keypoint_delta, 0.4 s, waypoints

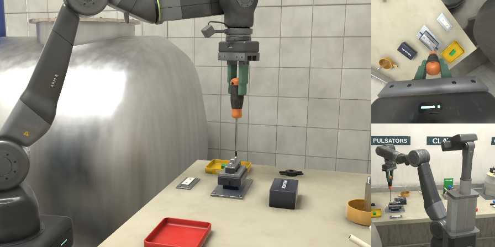R 131 114 1108, 0 100 -1, -51 1 86, 31. Camera 367, 0 18 98, 100 0 0

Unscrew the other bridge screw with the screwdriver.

R499505501510499542492499459
